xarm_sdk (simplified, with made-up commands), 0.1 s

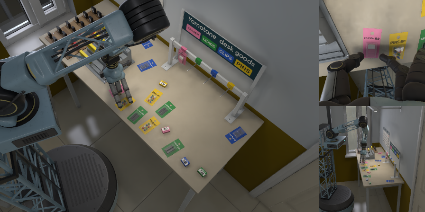R 445 196 883, -5 -4 -100, 14 -99 3, 43, tips 0 -34 176, 30 123 159, 0 32 178, -30 124 157. Base. Camera 303 -620 2087, 23 45 -86, 92 -39 4
arm.set_servo_cartesian([444.8, 195.7, 882.9, 178.1, 3.2, 8.0])
arm.set_gripper_position(241)
arm.move_thumb(0.0, -34.4, 176.3)
arm.move_index(30.3, 122.8, 158.7)
arm.move_middle(0.0, 32.1, 177.8)
arm.move_ring(-30.3, 124.4, 157.3)
base.move(0.0, 0.0, 0.0)

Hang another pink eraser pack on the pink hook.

arm.set_servo_cartesian([445.9, 196.0, 867.8, 178.1, 3.0, 8.0])
arm.set_gripper_position(216)
arm.move_thumb(0.0, -31.4, 175.3)
arm.move_index(30.3, 123.8, 157.7)
arm.move_middle(0.0, 29.1, 177.8)
arm.move_ring(-30.3, 124.6, 157.4)
base.move(-0.1, 0.0, 0.0)
